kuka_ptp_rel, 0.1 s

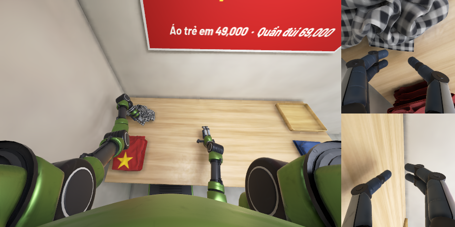R joints 15 -22 102 12 -48 -23, 488 -270 872, 95 4 -30, 30 2 96, 26, tips 0 -22 146, 12 21 147, -12 21 147. L joints 12 29 54 29 -112 48, 582 281 860, 0 0 -100, -56 -83 0, 40, tips 0 29 146, 12 -28 147, -12 -28 147. Torso joints 727. Base. Head 0 57. Camera 103 0 1719, 54 0 -84, 0 -100 0

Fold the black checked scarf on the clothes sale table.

R: GRIP(26.6)
L: PTP_REL {A1 -0.08, A2 0.04, A3 -0.38, A4 -0.03, A5 0.34, A6 -0.10}
L: GRIP(40.2)
